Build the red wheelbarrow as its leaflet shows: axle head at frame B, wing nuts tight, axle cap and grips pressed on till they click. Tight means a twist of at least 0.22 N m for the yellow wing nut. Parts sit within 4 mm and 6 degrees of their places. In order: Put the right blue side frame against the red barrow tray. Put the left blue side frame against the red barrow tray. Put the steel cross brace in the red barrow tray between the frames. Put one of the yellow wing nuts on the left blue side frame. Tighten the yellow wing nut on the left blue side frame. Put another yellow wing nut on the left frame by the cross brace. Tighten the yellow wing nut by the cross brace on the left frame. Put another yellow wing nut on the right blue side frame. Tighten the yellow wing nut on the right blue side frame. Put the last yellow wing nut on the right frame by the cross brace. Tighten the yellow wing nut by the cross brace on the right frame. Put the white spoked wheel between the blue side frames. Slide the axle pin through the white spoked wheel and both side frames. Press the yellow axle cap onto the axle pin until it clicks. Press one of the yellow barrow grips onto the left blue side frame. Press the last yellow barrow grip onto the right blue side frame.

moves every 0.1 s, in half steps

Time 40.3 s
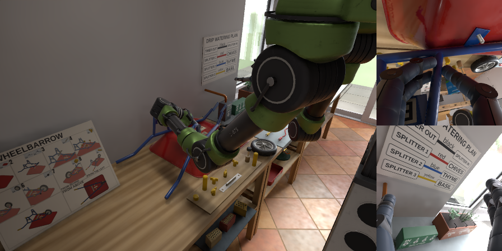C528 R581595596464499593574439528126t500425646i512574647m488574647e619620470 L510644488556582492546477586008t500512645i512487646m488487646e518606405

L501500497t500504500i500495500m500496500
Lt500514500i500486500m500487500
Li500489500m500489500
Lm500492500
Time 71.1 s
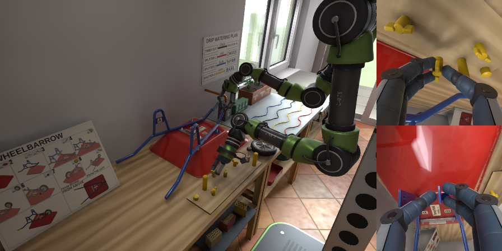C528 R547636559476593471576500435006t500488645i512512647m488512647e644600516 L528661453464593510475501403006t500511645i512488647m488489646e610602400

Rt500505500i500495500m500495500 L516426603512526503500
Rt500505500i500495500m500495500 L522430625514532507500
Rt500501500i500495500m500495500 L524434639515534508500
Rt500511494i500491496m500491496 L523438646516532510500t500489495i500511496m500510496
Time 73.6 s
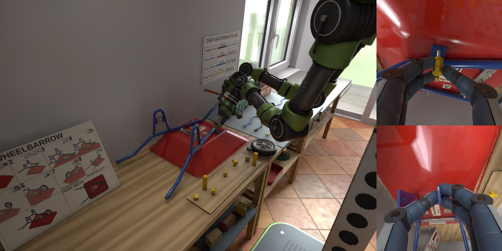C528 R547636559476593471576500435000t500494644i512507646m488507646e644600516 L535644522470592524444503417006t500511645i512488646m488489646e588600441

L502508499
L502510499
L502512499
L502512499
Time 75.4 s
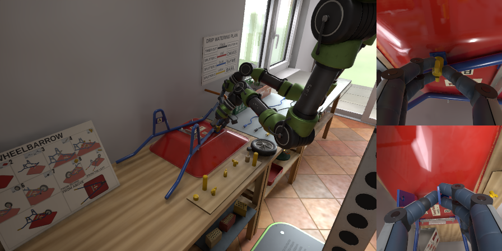C528 R547636559476593471576500435000t500494644i512507646m488507646e644600516 L535647522484592535414504449005t500511645i512488646m488490646e590602432

L496502500501598502500
L496502500501572502500
L498502501502544504500
hold
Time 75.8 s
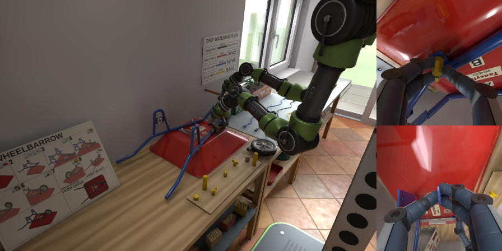C528 R547636559476593471576500435000t500494644i512507646m488507646e644600516 L535647522497592538401503484005t500511645i512488646m488490646e591604426

hold
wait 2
L500500500500500500500t500490496i500510496m500509497
L500500500497500499500t500496499i500504499m500503499
L501500502493500499500t500501500i500499500m500499500
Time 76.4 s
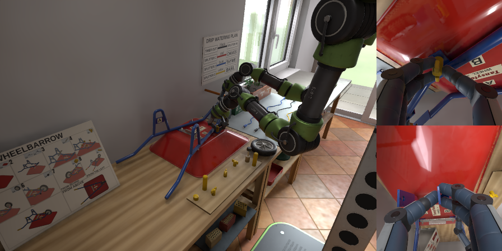C528 R547636559476593471576500435000t500494644i512507646m488507646e644600516 L535647522497592539401503486006t500511645i512488647m488489646e592604425

L501498502486500498500t500502500i500498500m500498500
L504498503481500498500t500503500i500497500m500497500
L506496504479500499500t500504500i500496500m500496500
L510494502479500499500t500514500i500488500m500488500
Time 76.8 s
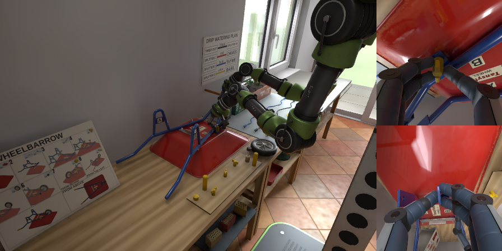C528 R547636559476593471576500435000t500494644i512507646m488507646e644600516 L535647522498595531401503486012t500515645i512485647m488486646e590603430

L512494501479500499500t500521500i500481500m500480500
L512494501479500499500t500526500i500475500m500474500
L510494502479500499500t500519500m500479500
L511494504479500499500t500515500
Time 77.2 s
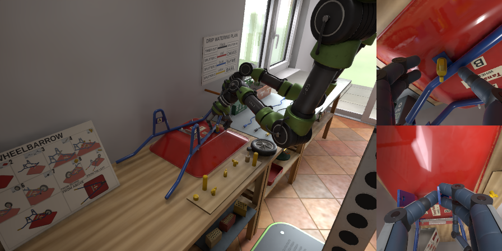C528 R547636559476593471576500435000t500494644i512507646m488507646e644600516 L537647522499598520401502485060t500539645i512462647m488463647e588602434

L511494504479500499500t500505500
L511494504479500499500
L510494502479500499500
L510496502479500499500
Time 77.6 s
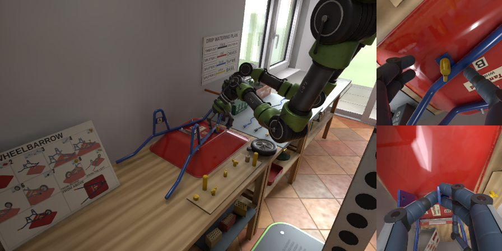C528 R547636559476593471576500435000t500494644i512507646m488507646e644600516 L538646523499600509401501485070t500545645i512458647m488457647e587600440

L510496502481500498500
L510498502486500498500
L509498500
L509500500
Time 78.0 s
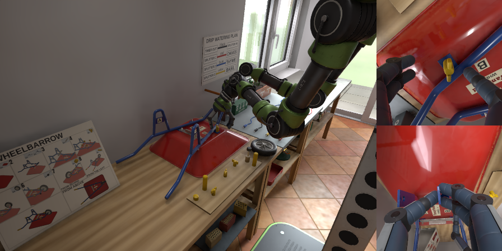C528 R547636559476593471576500435000t500494644i512507646m488507646e644600516 L539646523500600501401500485070t500545645i512457647m488457647e586599444

Rt500526484i500476486m500475485 L511498499
L512498501
L512498501
hold
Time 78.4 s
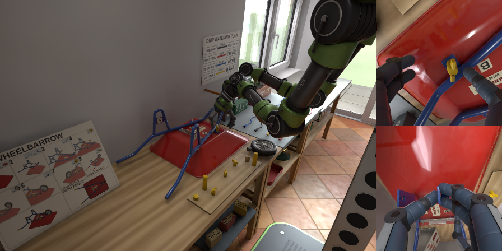C528 R547636559476593471576500435000t500493644i512507646m488507646e644600516 L541646523500600500401500485070t500545645i512457647m488457647e586599445

hold
hold
hold
L504500513
L510500526
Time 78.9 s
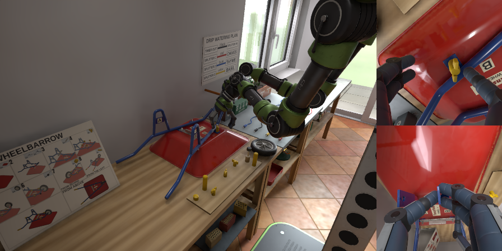C528 R547636559476593471576500435000t500493644i512507646m488507646e644600516 L542646524500600500401500485070t500545645i512457647m488457647e587599445

L521498534
L532498529
L541498516
L546498504
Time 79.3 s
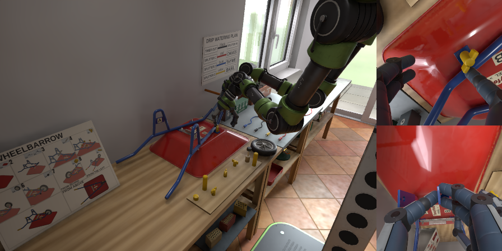C528 R547636559476593471576500435000t500493644i512507646m488507646e644600516 L546646529500600500401500485073t500547645i512457647m488457647e587598448

L544498486t500497500
L538500473t500496500
L525500459t500495500
L508500452t500495500
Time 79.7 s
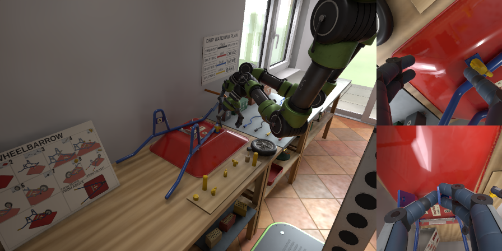C528 R547636559476593471576500435000t500493644i512507646m488507646e644600515 L551646525500600501401500486070t500544645i512457647m488457647e589599445

L490500452t500496500
L473500457
L463500473
L455500488t500502500
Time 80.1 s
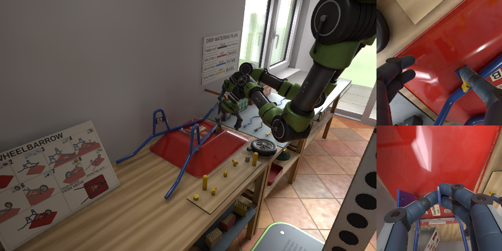C528 R547636559476593471576500435000t500493644i512507646m488507646e644600516 L548646520500600500401500485065t500539645i512457647m488457647e589601440

L458500509t500504500
L462500523t500505500
L477500535t500506500
L489498543t500506500
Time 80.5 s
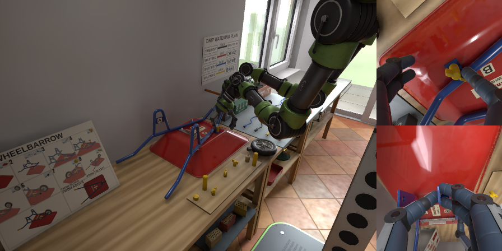C528 R547636559476593471576500435000t500493644i512507646m488507646e644600516 L542646523501600500401500485069t500543645i512457647m488457647e587600443

L508498545
L525498539t500503500
L539498526
L546498509t500499501
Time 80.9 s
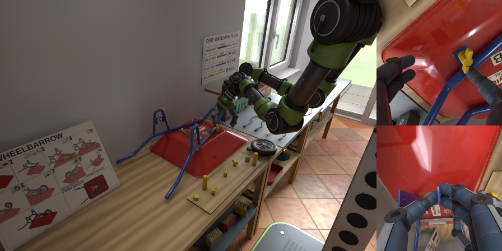C528 R547636559476593471576500435000t500493644i512507646m488507646e644600516 L545646529500600500401500485075t500549645i512457647m488457647e587598448

L545498492t500497501
L542500476t500495501
L529500464t500493500
L515500453t500492500
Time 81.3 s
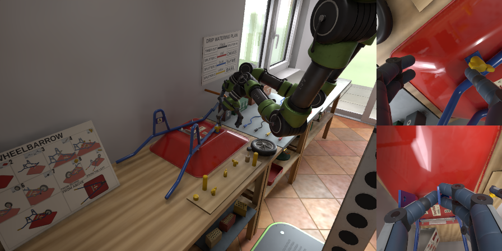C528 R547636559476593471576499435000t500493644i512507646m488507646e644600515 L551646526500600501401500486072t500546646i512457647m488457647e589599445

L497500448
L480500454t500496500
L466502465t500499500
L456502483t500501500
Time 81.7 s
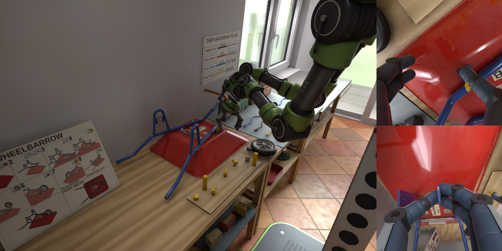C528 R547636559476593471576500435000t500493644i512507646m488507646e644600515 L548646520500600500401500485064t500539646i512457647m488457647e590601440

L456500501t500504500
L459500517t500505500
L471498532t500506500
L484498541t500506500
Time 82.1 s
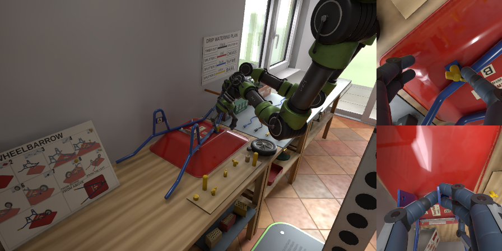C528 R547636559476593471576500435000t500493644i512507646m488507646e644600516 L542646522501600500401501485068t500542646i512457647m488457647e587600443

L501498544t500506499
L518498542
L534498530
L544498517t500499500
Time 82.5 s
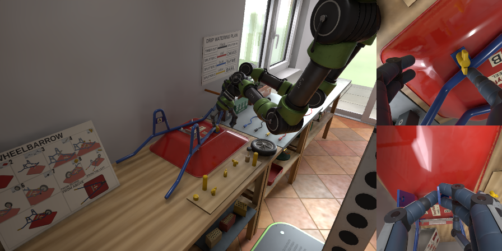C528 R547636559476593471576500435000t500493644i512507646m488507646e644600516 L545646528500600500401500485075t500549645i512457647m488457647e586598448

L547498497t500497500
Rt500526485m500474484 L545498483t500496501
L535500468t500494501
L521500457t500493501
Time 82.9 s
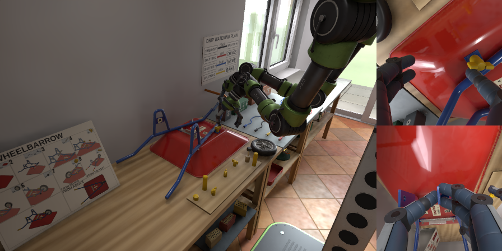C528 R547636559476593471576500435000t500493644i512507646m488507646e644600515 L551646527500600501401500486072t500547645i512457647m488457647e589599446

L504502447t500494500
L487502449t500495500
L469500459t500498500
L459500475t500501500
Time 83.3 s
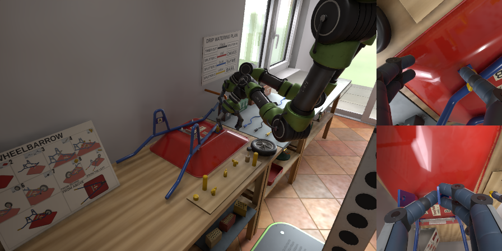C528 R547636559476593471576500435000t500493644i512507646m488507646e644600516 L549646520500600500401500485065t500539645i512457647m488457647e590601440

L455500495t500503500
L457500512t500505500
L466500527t500506500
L478500537t500506500
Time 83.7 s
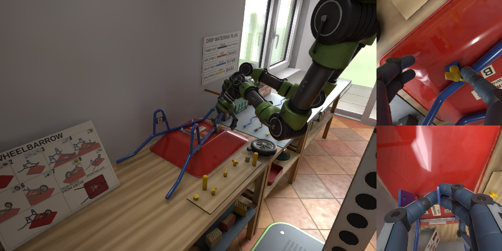C528 R547636559476593471576500435000t500493644i512507646m488507646e644600516 L543646522500600500401500485068t500542645i512457647m488457647e588600442

L496498542t500505500
L512498543t500504500
L530498535
L541498520
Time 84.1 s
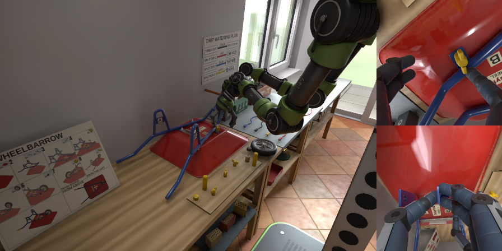C528 R547636559476593471576500435000t500493644i512507646m488507646e644600516 L544646528500600500401500485074t500549645i512457647m488457647e586598448

L546498504t500498500
L546498489t500496500
L540500472t500495500
L529500459t500494500
